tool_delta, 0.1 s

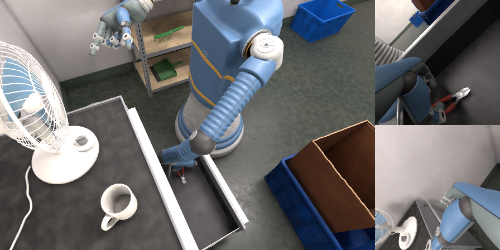R -285 520 684, -9 34 -93, -91 36 22, 111, tips 26 -18 196, 27 167 197, 11 70 120, -19 65 106. L 19 1395 533, -9 99 10, -95 -6 -31, 33, tips 29 -34 183, 29 -116 185, 11 -70 120, -18 -64 106. Camera 1453, 3 84 54, 100 -3 0

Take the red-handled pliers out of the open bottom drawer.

R500500500500500500499t500500500i500500500m500499500r500500500 L513513533504501499500t500500500i499500501m500500500r500500500
